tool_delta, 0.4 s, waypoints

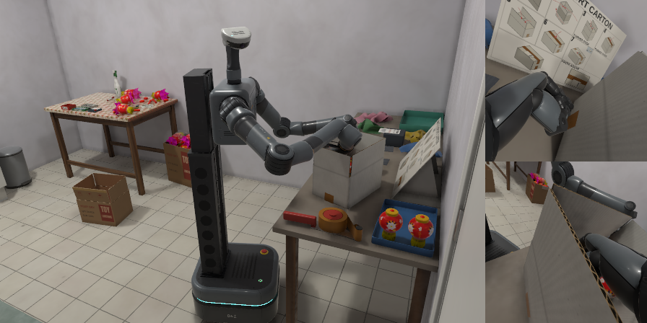R 364 693 1440, -12 99 1, 4 -1 100, 24, tips 15 16 123, 26 70 125, 6 45 64, -13 42 57. L 567 725 1609, -33 43 -84, -94 -23 25, 0, tips 23 -44 81, 24 -47 124, 6 -44 75, -13 -41 67. Base. Camera 820, -2 40 91, 100 5 0

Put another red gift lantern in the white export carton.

R500500481500500500506t501495500i501507500m500500502r500500502 L500500500t500499500i500501500m500500500r500500501 B500500500
